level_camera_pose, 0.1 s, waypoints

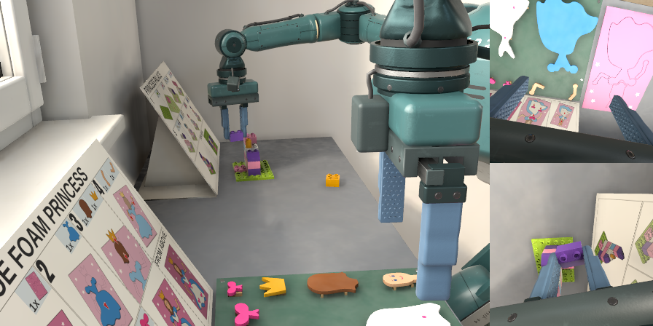R -37 329 1188, 0 100 0, -96 0 -28, 31. L 120 192 361, 0 100 0, -3 0 -100, 110. Base. Camera 461, -1 32 95, 100 4 0
R491582547500600500404500472031 L530548340500600500497500400110 B500500500

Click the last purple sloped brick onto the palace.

R496579565500600500402500483000
